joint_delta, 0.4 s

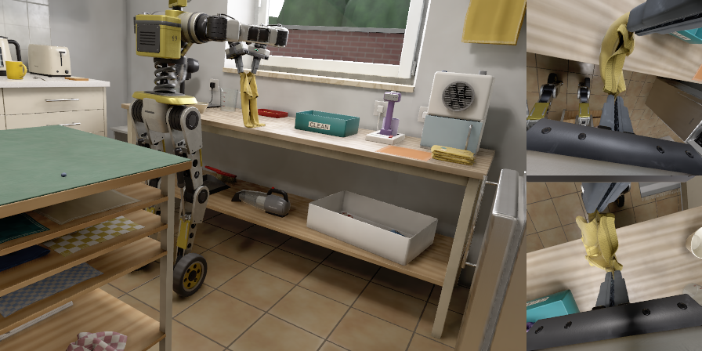R joints 89 30 -81 80 98 -96 -127, 491 -118 1063, -12 14 -98, 3 99 13, 3. L joints 93 8 -88 94 96 -72 87, 378 -114 1063, -3 -35 -94, 2 -94 34, 3. Torso joints 478. Base. Camera -1304 -1325 1121, 82 50 -28, 54 -84 8

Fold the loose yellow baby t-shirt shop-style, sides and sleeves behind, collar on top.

R469411453477462581552498 L455616460598454526478497 T497 B500500500
